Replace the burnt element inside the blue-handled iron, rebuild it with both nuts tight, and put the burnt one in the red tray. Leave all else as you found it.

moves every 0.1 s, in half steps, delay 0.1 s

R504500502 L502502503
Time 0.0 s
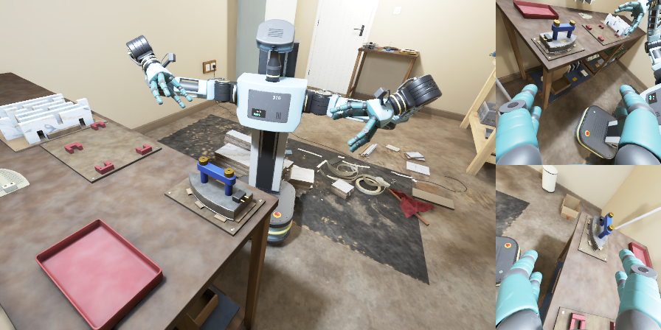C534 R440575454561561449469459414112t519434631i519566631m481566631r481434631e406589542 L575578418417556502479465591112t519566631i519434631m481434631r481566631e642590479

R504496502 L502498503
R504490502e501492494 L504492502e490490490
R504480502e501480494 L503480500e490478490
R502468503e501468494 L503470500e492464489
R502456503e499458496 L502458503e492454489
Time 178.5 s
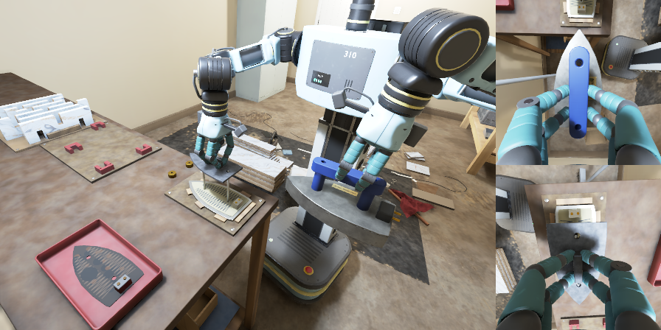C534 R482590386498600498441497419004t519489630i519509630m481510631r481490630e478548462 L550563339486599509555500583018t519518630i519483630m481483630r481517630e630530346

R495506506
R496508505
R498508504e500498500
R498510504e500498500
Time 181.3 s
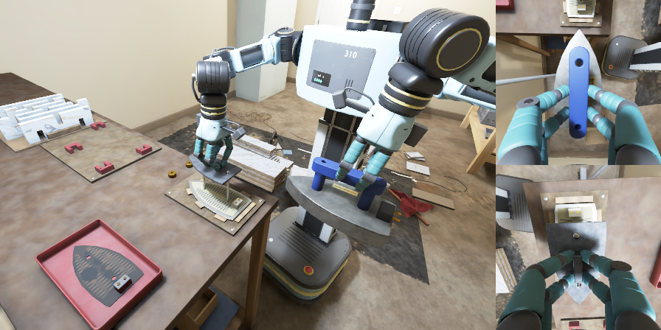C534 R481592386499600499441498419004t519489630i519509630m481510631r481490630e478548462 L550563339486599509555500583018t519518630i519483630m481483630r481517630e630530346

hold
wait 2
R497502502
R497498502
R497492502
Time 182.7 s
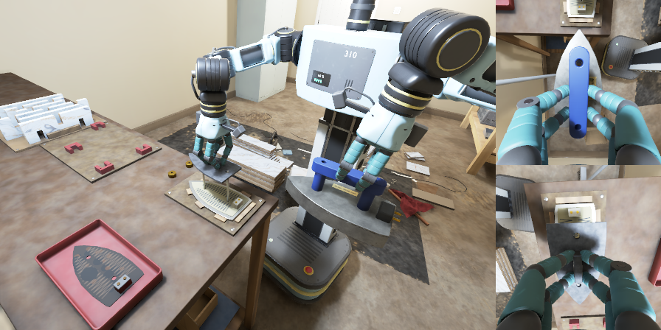C534 R481590386499600499441499419004t519489631i519509630m481510631r481490630e478547462 L550563339486599509555500583018t519518630i519483630m481483630r481517630e630530346

R498498504
R502502506499504498500
R502506506
R501508504
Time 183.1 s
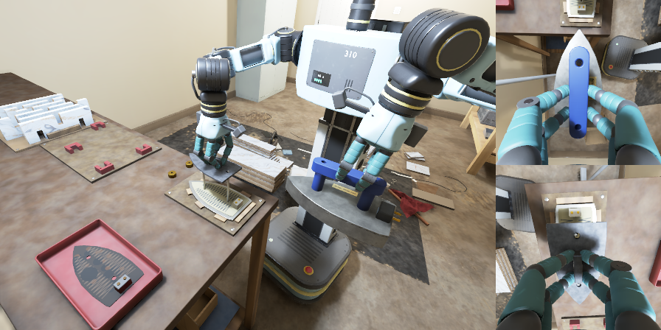C534 R482590386499600499441499419004t519489631i519509630m481510631r481490630e478547462 L550563339486599509555500583018t519518630i519483630m481483630r481517630e630530346

R501508504
R501508504
R501506504
R500504503
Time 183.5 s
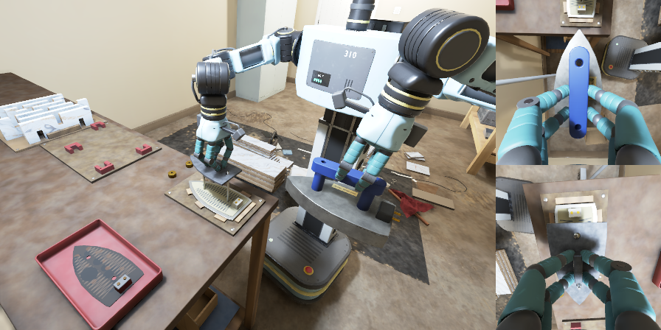C534 R482592386499600499440499420004t519489630i519509630m481510630r481490630e478548463 L550563339486599509555500583018t519518630i519483630m481483630r481517630e630530346

R500506503
hold
hold
R500502503
R500498503
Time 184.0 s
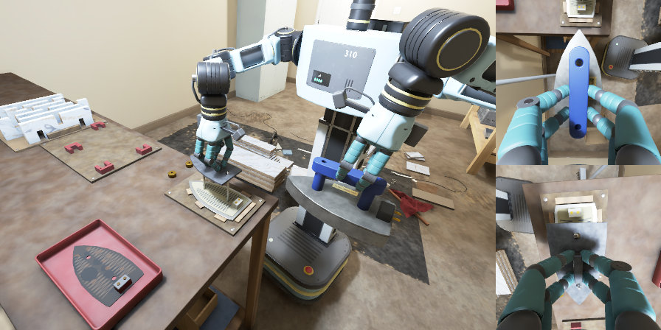C534 R482592386499600499440499420004t519489630i519509630m481510630r481490630e478548463 L550563339486599509555500583018t519518630i519483630m481483630r481517630e630530346

R500492503
R501486504
R501482504
R501480504
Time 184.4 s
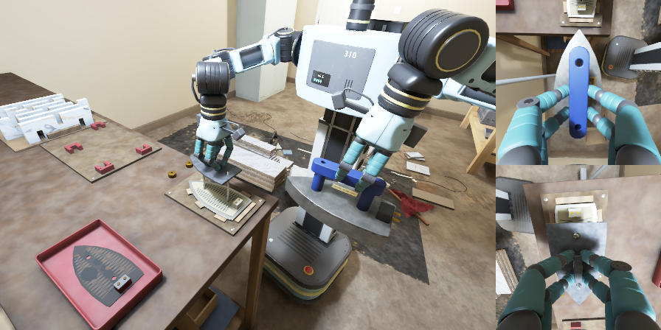C534 R482592386500600499440499420004t519489631i519509630m481510630r481490630e478548463 L549563338486599509555500583018t519518630i519483630m481483630r481517630e630530346

hold
hold
hold
hold
R500496503500496500500
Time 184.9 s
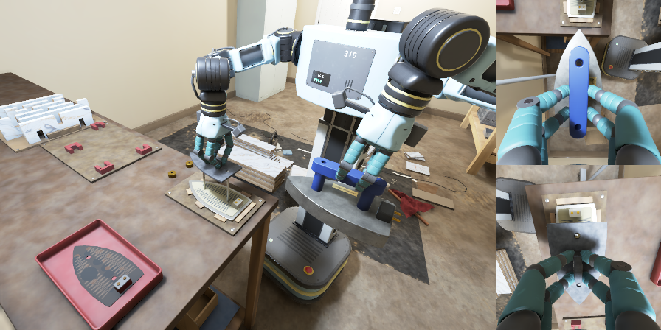C534 R482590386499600499440499420004t519489631i519509630m481510630r481489630e478548463 L550563338486599509555500583018t519518630i519483630m481483630r481517630e630530346

R502498503500494500500
hold
hold
hold
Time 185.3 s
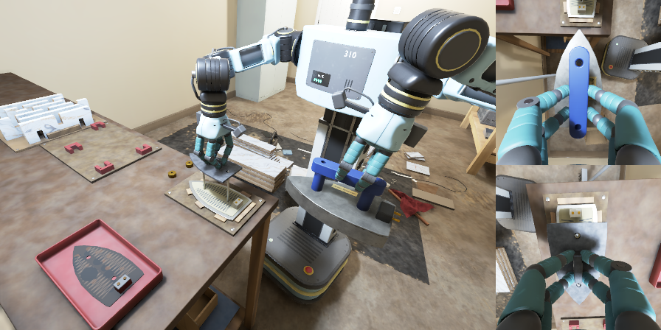C534 R482590386500600499442499419004t519489630i519509630m481510630r481489630e478548462 L550563338486599509555500583018t519518630i519483630m481483630r481517630e630530346

hold
R502498503
R502500503502500499500t501534478i499453448m499453447r499547449
R502504503
R502506503
R502508503
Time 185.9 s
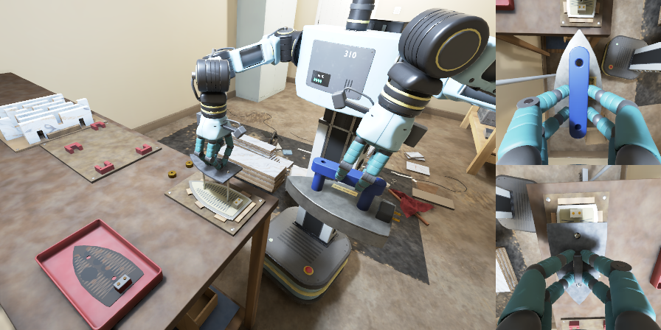C534 R482591386500600500442500419004t519489630i519509630m481510630r481489630e478548462 L550563339486599509555500583018t519518630i519483630m481483630r481517630e630530346

R501508504 Li500549453r500451452
R501506504
hold
hold
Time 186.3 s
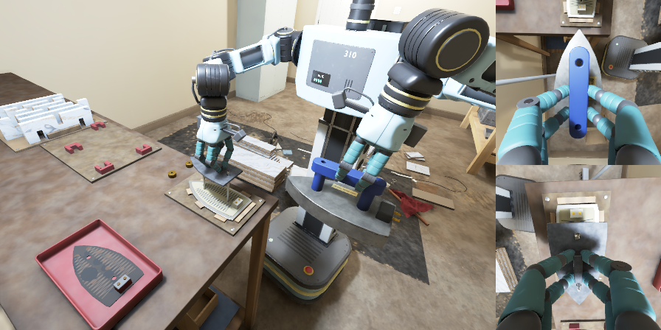C534 R482593386500600500442500419004t519489630i519509630m481510630r481489630e478549462 L550563338486599509555500583018t519518630i519483630m481483630r481517630e630530346

hold
R501508504
R500526503
R500550503
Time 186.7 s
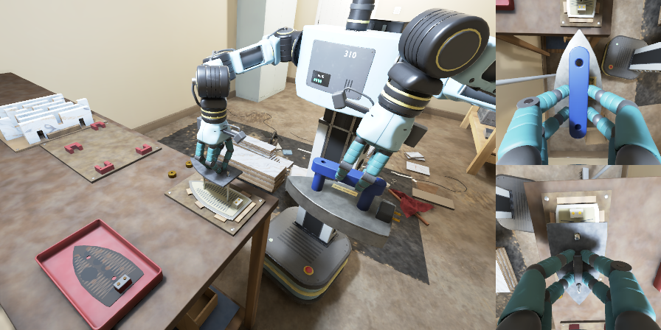C534 R482595386500600500442500419004t519489630i519509630m481510630r481489630e479549462 L550563339486599509555500583018t519518630i519483630m481483630r481517630e630530346

R500564503498498501500e506522501
R501570504e506524501
R501566504e507522500
R501554504
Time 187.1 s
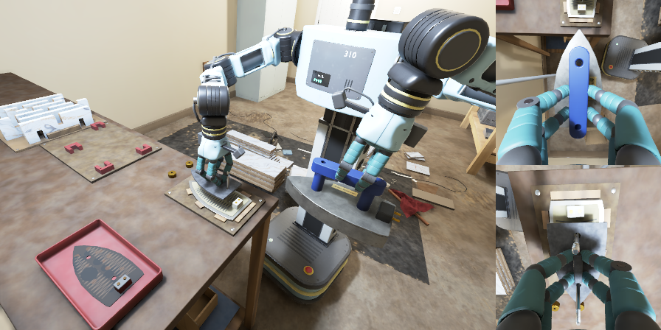C534 R482606386500600500442500418004t519489630i519509630m481510630r481489630e479553463 L550563338486599509555500583018t519518630i519483630m481483630r481517630e630530346

R502542503
R502528503
R501516504
R501506504500500500500
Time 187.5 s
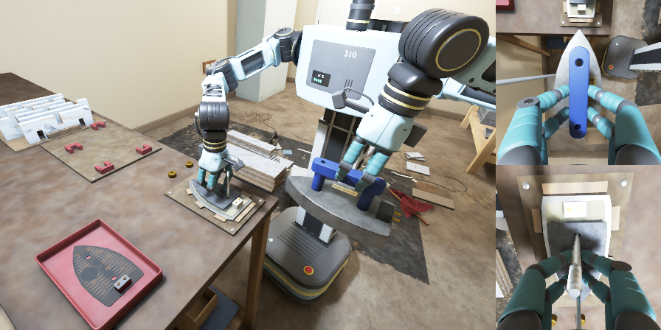C534 R482614386500600500442499418004t519489630i519509630m481510630r481489630e480556463 L550563339486599509555500583018t519518630i519483630m481483630r481517630e630530346

hold
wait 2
R502498503t500527485i499459464m499459464r499541465
Rt500510496i500483491m500483491r500517491
Rt500499500i500501500m500501500r500499500
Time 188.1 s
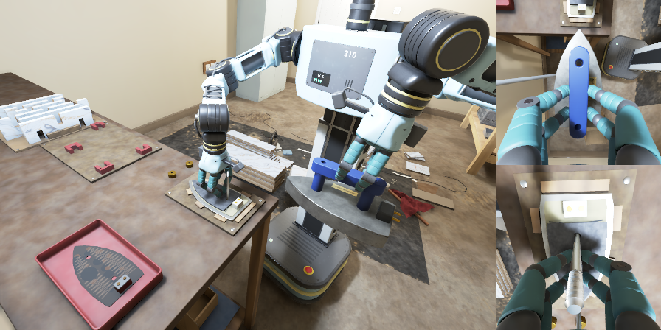C534 R482615386500600500442500418005t519489631i519510630m481510630r481489630e481557463 L550563338486599509555500583018t519518630i519483630m481483630r481517630e630530346

Rt500497500i500503500m500503500r500497500
R500498503t500495500i500504500m500504500r500495500
Rt500491500i500509500m500509500r500492500
Rt500493500
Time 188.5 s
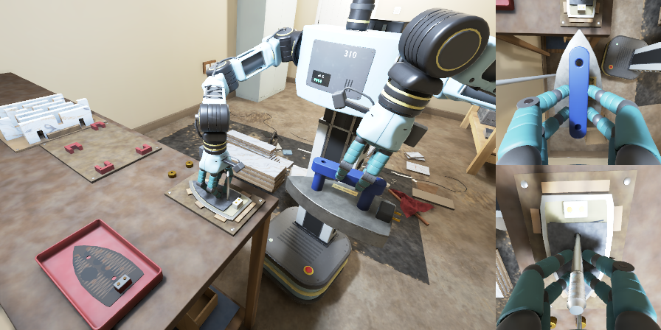C534 R482615386500600500442500418011t519486631i519513631m481513631r481486631e481557463 L550563339486599509555500583018t519518630i519483630m481483630r481517630e630530346

Rt500496500m500505500
Ri500502500
hold
hold
R501478504t500495500i500505500m500505500r500495500
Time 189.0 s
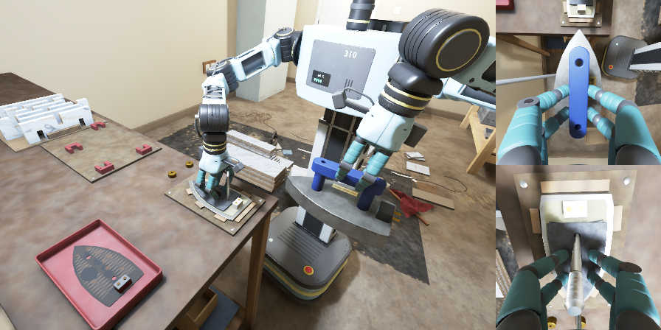C534 R482615386500600500442500418026t519479631i519521631m481521631r481479631e481557463 L550563339486599509555500583018t519518630i519483630m481483630r481517630e630530346

R501452504
R501418502
R501394502
R500378503m500501500
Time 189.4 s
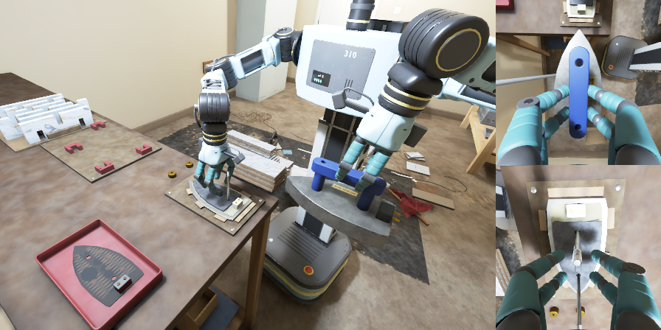C534 R482606386500600499442499418035t519474631i519525631m481525631r481475631e480555463 L550563339486599509555500583018t519518630i519483630m481483630r481517630e630530346

R497378510500494500500e488446494
R479404530500472503500e478454518
R461438552498448504500 L497496507
R445474571499428506500 L483496517
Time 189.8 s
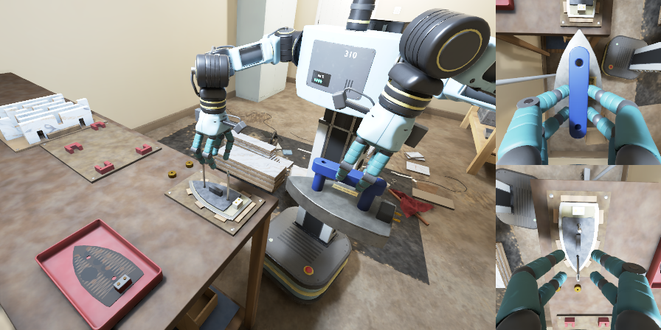C534 R480587388499600499450498413036t519474631i519526631m481526631r481474631e477546463 L550563338486598509555500583018t519518630i519483630m481483630r481517630e630530346

R439498580499420506500 L463498531
R438516581499416506500 L436500548
R439528580499418506500 L415502561
R444542572500424507500 L402502570
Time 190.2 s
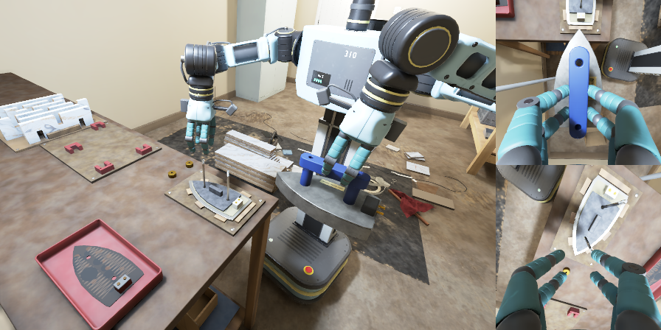C534 R470587401496600496495496400036t519474631i519526631m481526631r481474631e471545477 L543563344486599509555500583018t519518630i519483630m481483630r481517630e626530345

R451552565500432507500 L400502574498500501500
R457558557500440507500 L401502575
R461558552502446506500 L401502575
R463558548502450506500 L401502575498502501500
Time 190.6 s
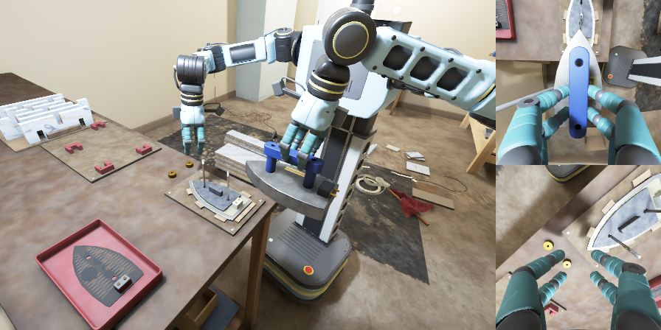C534 R461596412494600494535496406036t519474631i519526631m481526631r481474631e469548490 L525564356486599509555500583018t519518630i519483630m481483630r481517630e609529346

R465560547502450506500 L400502574
R463560548500450507500 L400502574e397488542
R465558547500452507500 L400502574e398484551
R471548543499460506500e501498536 L400502574
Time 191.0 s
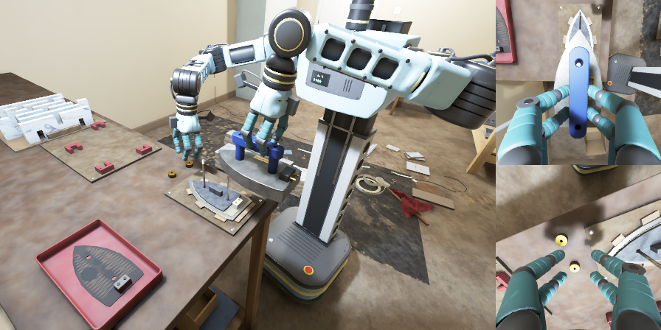C534 R454607420492599492561499421036t519474631i519526631m481526631r481474631e469550499 L507565368487599509556500583018t519518630i519483630m481483630r481517630e591528351

R479536532501468504500e503500528 L402502573
R488520518e501498512 L407502569
L417504562
R501502502500498500500 L441508545
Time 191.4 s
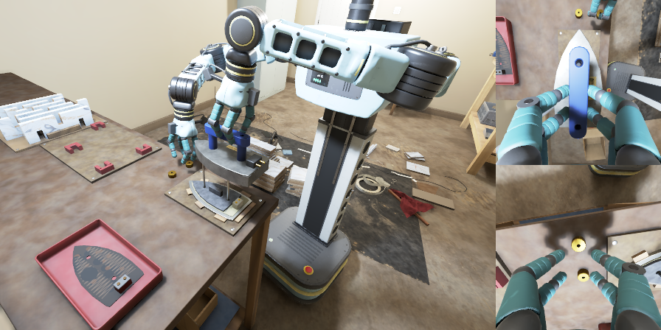C534 R450613425492599491574500433036t519474631i519526631m481526631r481474631e469550505 L490566381487599509556500583018t519518630i519483630m481483630r481517630e574525362

L467512526497500502500
hold
R504496499
hold
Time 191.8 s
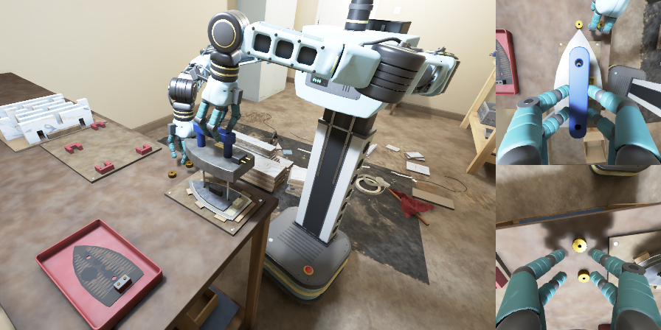C534 R450613425492599491575500433036t519474631i519526631m481526631r481474631e469550505 L484568385486599507556502583018t519518630i519483630m481483630r481517630e567526370

L503498500501500502500
hold
hold
hold
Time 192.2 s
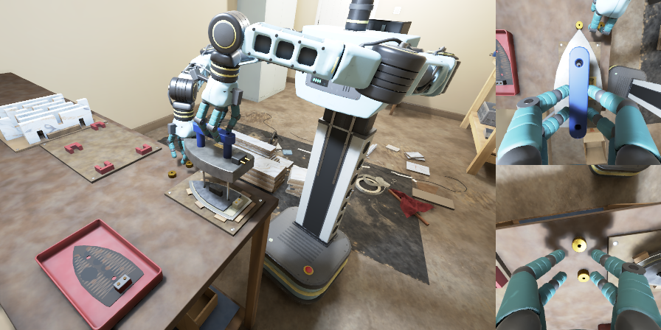C534 R450613425492599491574500433036t519474631i519526631m481526631r481474631e469550505 L483568385486599508556502583018t519518630i519483630m481483630r481517630e567526370

R504498499 L507496500
R506498498 L509496499
hold
L506498498
hold
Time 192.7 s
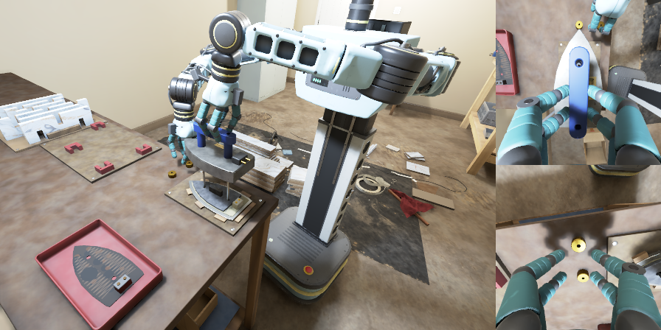C534 R451613424492599491574500433036t519474631i519526631m481526631r481474631e469550505 L484568385486599508556502583018t519518630i519483630m481483630r481517630e567526369

hold
hold
R503504500t500502500i500497500m500497500r500503500 L504502499
R503512500t500507498i500488497m500489497r500511497 L504508499
R503526500t500504500i500494499m500494499r500506499 L504518499502500499500
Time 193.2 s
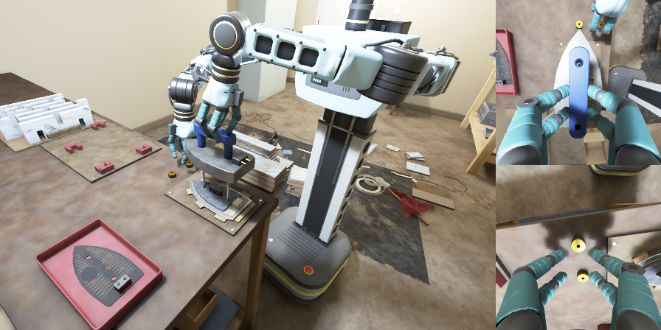C534 R451614424492599491574500433033t519475631i519524631m481524631r481475631e469550505 L484569385486599508556502583018t519518630i519483630m481483630r481517630e567526369

R503534500t500499500i500503500m500503500r500498500 L504526499
R503532500 L503530500
R503526500500500503500t500497501m500505501r500495501 L503530500503500500500
L504526499
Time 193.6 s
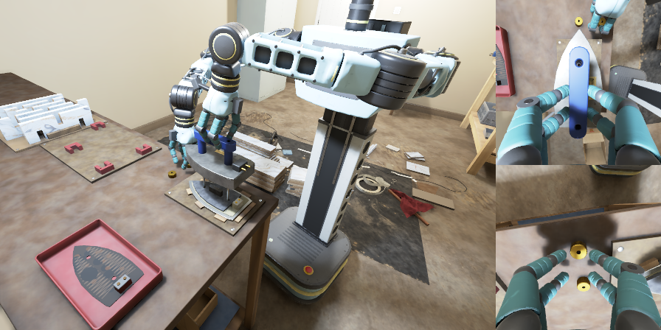C534 R450619424492599491574500433032t519476631i519524631m481524630r481477630e470552504 L484574385486599509556501583018t519518630i519483630m481483630r481517630e567528369

L504522499
L504520499
L503518500
L504516499
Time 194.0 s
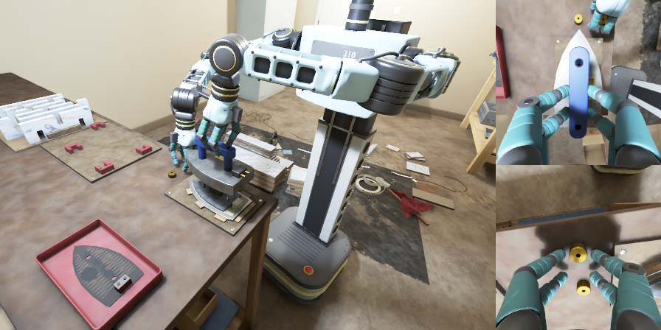C534 R451620424491599491574500433034t519475631i519525631m481525631r481475631e470553504 L484578385486599510556500583018t519518630i519483630m481483630r481517630e567531368

L504512499
hold
R503498500
hold
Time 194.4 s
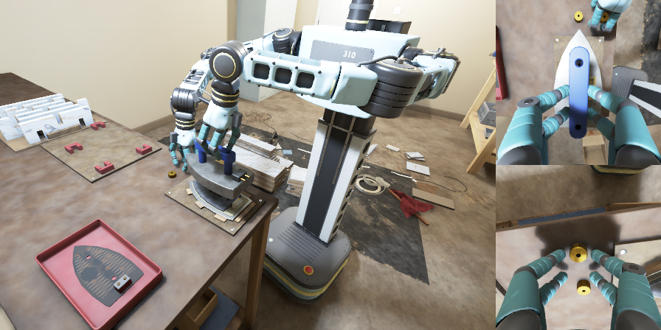C534 R451620424491599491574500433034t519475631i519525631m481525631r481475631e470553504 L484581384486599510556500583018t519518630i519483630m481483630r481517630e568532368

hold
L504502502
L504506502500498500500
L504510502
L503510500
L503510500
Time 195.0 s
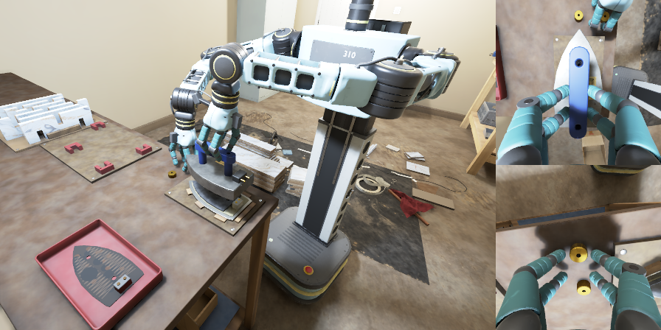C534 R451620424491599491574500433034t519475631i519525631m481525631r481475631e470553504 L484582385486599510555500583018t519518630i519483630m481483630r481517630e568533368

L504508499
L506506501
hold
hold
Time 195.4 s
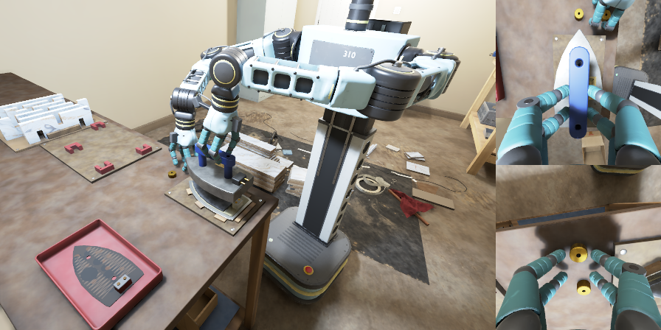C534 R451620424491599491574500433034t519475631i519525631m481525631r481475631e470553504 L484584385486599510555500583018t519518630i519483630m481483630r481517630e568534368

hold
L503510500
L503526500
L504546499
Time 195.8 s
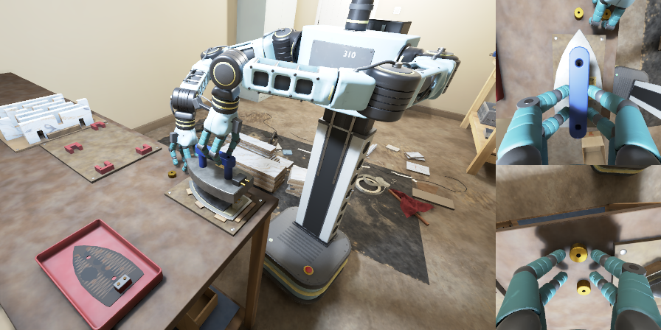C534 R451620424491599491574500433034t519475631i519525631m481525631r481475631e470553504 L484585385486599510555500583018t519518630i519483630m481483630r481517630e568534368

L504556499
L504556499
L503544500
L503530500
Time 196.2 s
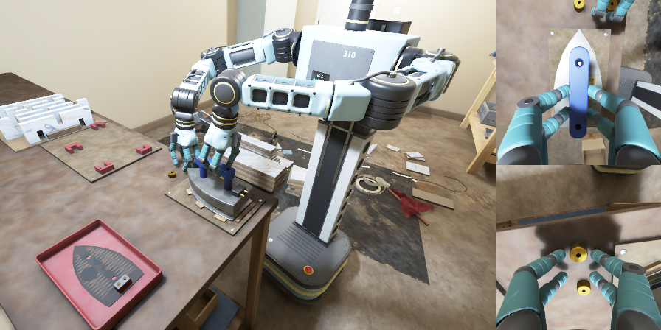C534 R451620424491599491574500433034t519475631i519525631m481525631r481475631e470553504 L484595385487599510555499583018t519518630i519483630m481483630r481517630e568538368

L503518500
hold
L506502501
hold
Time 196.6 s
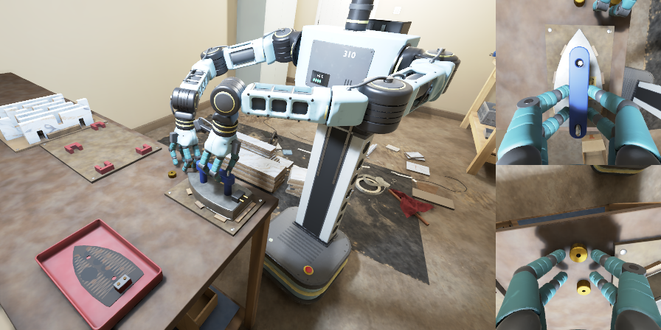C534 R451620424491599491574500433034t519475631i519525631m481525631r481475631e470553504 L484599385486599510555500583018t519518630i519483630m481483630r481517630e568540368

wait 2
L503500500t500474488i500542468m500543466r500457467
Lt500491497i500517492m500518492r500482492
Lt500501500i500499500m500499500r500501500
Lt500503500i500497500m500497500r500503500
Lt500505500i500496500m500496500r500505500
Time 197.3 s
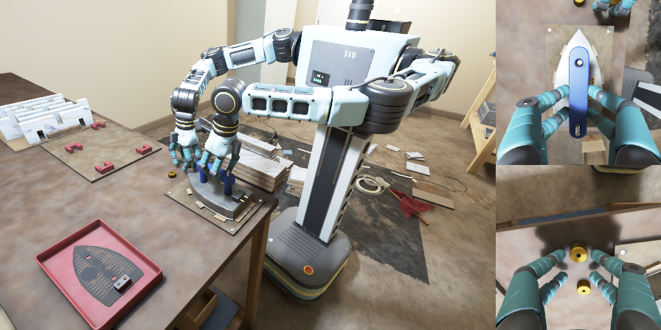C534 R451620424491599491574500433034t519475631i519525631m481525631r481475631e470553504 L484599385486599510555500583022t519519630i519481630m481480630r481519630e568540368

Lt500508500i500492500m500492500r500508500
Li500492500r500508500
Lt500504501i500495501m500495501r500505501
hold
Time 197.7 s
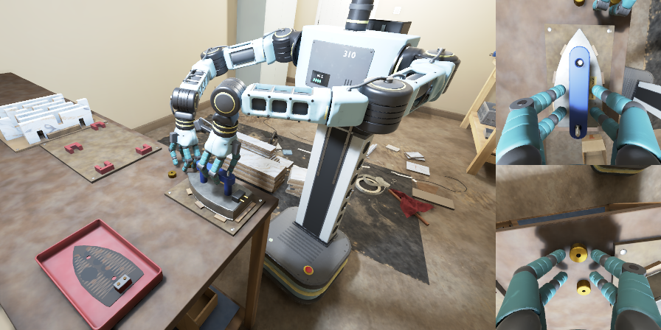C534 R451620424491599491574500433034t519475631i519525631m481525631r481475631e470553504 L484599385486599510555500583036t519527630i519474630m481474630r481526631e568541368

hold
Rt500506499i500496500m500496500r500504500 L503478500
L506458498
Rt500505500i500496500m500496500r500504500 L517432486502494506500
R504500502t500503500i500496500m500496500r500504500 L532424465503486515500
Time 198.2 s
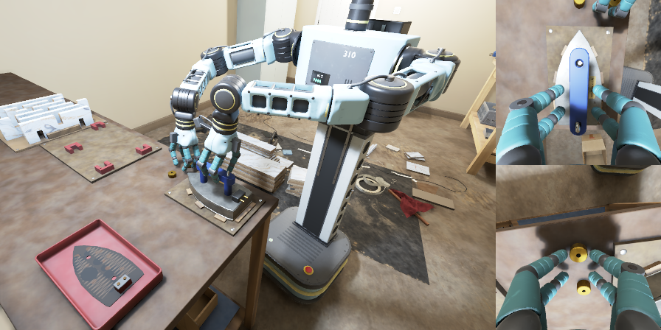C534 R451620424491599491574500433028t519479631i519523631m481522631r481478631e470553504 L484596385486599510555500583039t519528631i519472631m481472631r481528631e568539368

R506498501t500509497i500486495m500485495r500515495 L553436437504472527500
R504498499502500499500t500521490i500468484m500468484r500532484 L571458417505462538500
Rt500526486i500462477m500464477r500536477 L585476405506456543500
Rt500521490i500468483m500480488r500520488 L589482404507456544500
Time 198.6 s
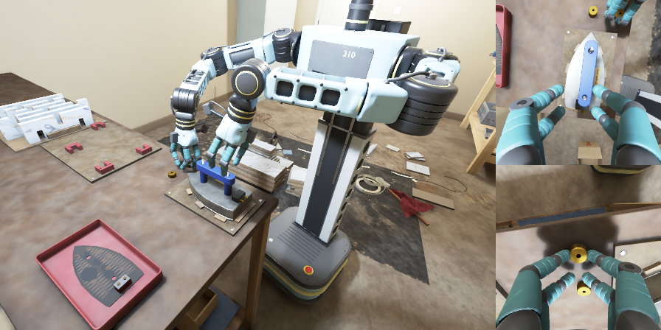C534 R451621425491599491574500433019t519483630i519518630m481507626r481493626e470553504 L491585376472596508543505590039t519528631i519472631m481472631r481528631e582536356

R503488500t500517494i500472488m500487494r500513494 L589486404507456544500
R503474500498498501500t499513496i500477491m500491497r500509497 L587488406507454544500
R503448498498488501500t499511497i500480493m500494498r500506498 L586488404507454544500
R507426493500472500500t500509498i500485495m500498500r500502500 L585486402507454544500
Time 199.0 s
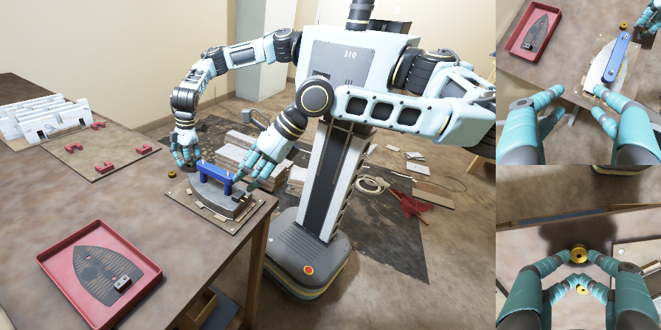C534 R451620424492599491574500433019t519484630i519519630m481506626r481495626e470553504 L503583361449586502519509598039t519528631i519472631m481472631r481528631e610539346

R512400479500438500500t500507498i500489496m500502500r500498500 L585486402507456544500
R520384466500408500500t500505499i500492498m500504502r500496502 L583488406507456544500
R534386448500386500500t500504499i500494498m500505502r500495502 L570490423507462537500
R550400432502378499500t500503499i500495499m500506502r500494502 L553492440505470528500
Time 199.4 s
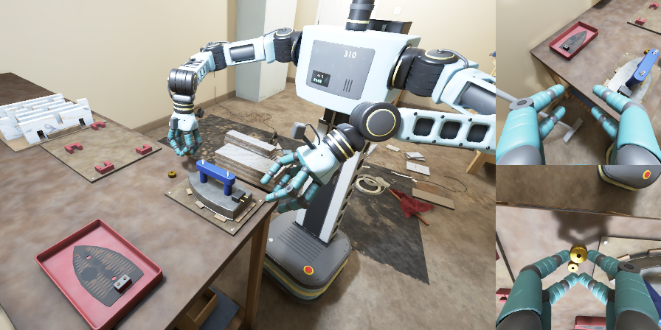C534 R453604421495599489591500459020t518482631i519519631m481508627r481492627e469548503 L519580342427567486486505599039t519528631i519472631m481472631r481528631e636542347

R567418418502374499500t500502500i500496499m500505502r500494502e498472411 L532494465502482516500
R577434408500374500500i500497499m500505501e504472399
R582452409500376500500t500502500r500497501 L505498497500498503500
R582470415500380500500t500502499i500497499r500497500
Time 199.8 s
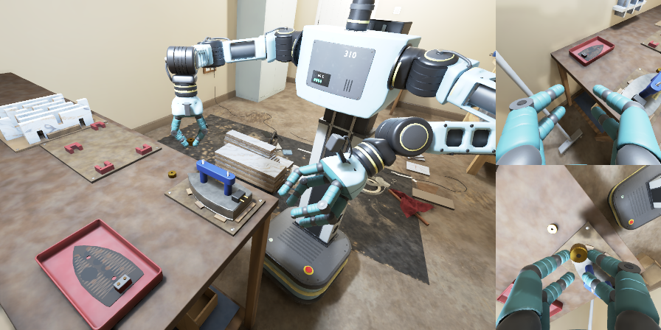C534 R461590410503599489598500522022t518482631i519520631m481513630r481487630e468543490 L525579334422558478473500596039t519528631i519472631m481472631r481528631e645541351

R576490428500388500500i500498499m500502500r500498500
R569502441497398500500t500501499
R555510456497418500500m500501501
R540510469497438500500t500503499i499494499m500498500r500502500
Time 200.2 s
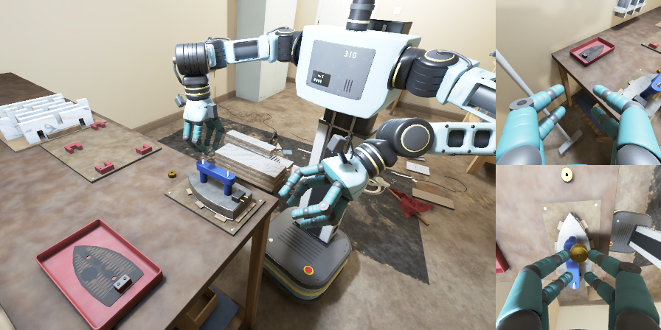C534 R476585394510599494554499584023t518482631i519520631m481516630r481484630e472542474 L526578333421557477472500596039t519528631i519472631m481472631r481528631e645541351

R523506484498462501500t500507498i499489497m500493498r500507498
R511502495t500510497i499485495m500488496r500512496
Rt500508497i499488496m500492497r500508497
Rt500505498i499491497m500499499r500501499
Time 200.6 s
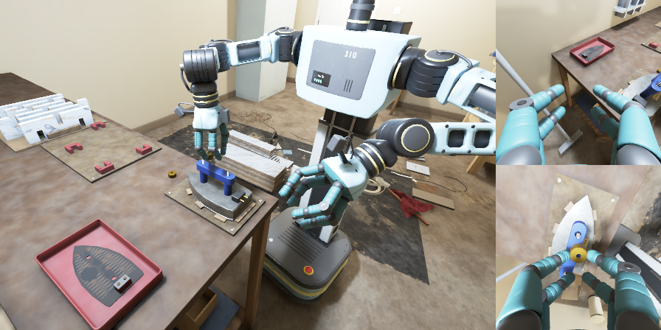C534 R481587390511599497528500596020t518482631i519519631m481511629r481489629e474542468 L526578333421557477472500596039t519528631i519472631m481472631r481528631e645541351

Rt500504499i499493498m500504502r500495502
Rt500503499i499495498m500506502r500494502
Rt500502500i499496499m500506502r500494502
Ri499497499 L498500504
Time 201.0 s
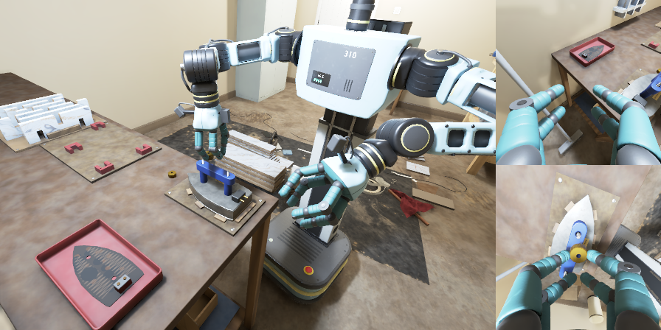C534 R481587390511599497528500596021t518482631i519519631m481511629r481489629e474542468 L526578333421557477472500596039t519528631i519472631m481472631r481528631e645541351

R499500506t500502500i499497499m500504501r500497501 L495500503
Ri499498500r500497501
Rt500502500i499498500
R500498503i499498500
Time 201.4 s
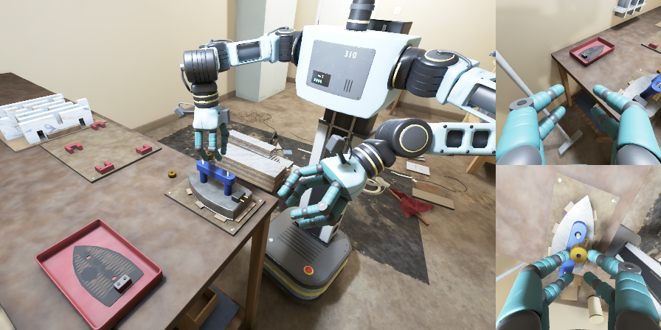C534 R481587390511599496528500596022t518481631i519520631m481515630r481485630e474542468 L525579333421557477472500596039t519528631i519472631m481472631r481528631e645542350

Rt500501499i499497499
Ri499497499m500501500
R498498504i499498499r500499500
R492500506
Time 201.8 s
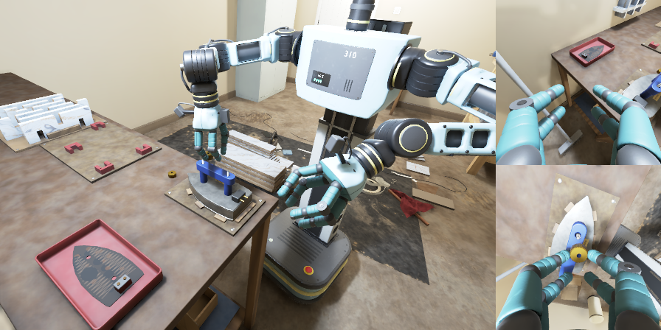C534 R481587390511599496528500596023t518481631i519520631m481516630r481484630e474542468 L525579333421557477472500596039t519528631i519472631m481472631r481528631e645542350

R485500506t500504499i499493498m500496499r500504499
R476504507502500499500t500507498i499488496m500491497r500509497
R477506506t500511496i499483494m500486495r500514495
R485508506t500509497i499486495m500491497r500509497
